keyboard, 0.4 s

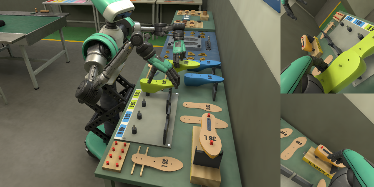R 85 470 774, 0 100 0, 97 0 -23, 96, tips 15 -12 123, 21 106 124, 4 106 125, -13 107 122, -28 104 102. L 216 580 1175, 17 99 -3, 22 -1 97, 53, tips 15 -14 124, 24 -80 126, 7 -84 125, -10 -42 56, -22 -41 51. Base. Camera 802, -2 56 83, 100 3 0

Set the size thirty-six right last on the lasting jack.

L> a68 r13 s67 x15
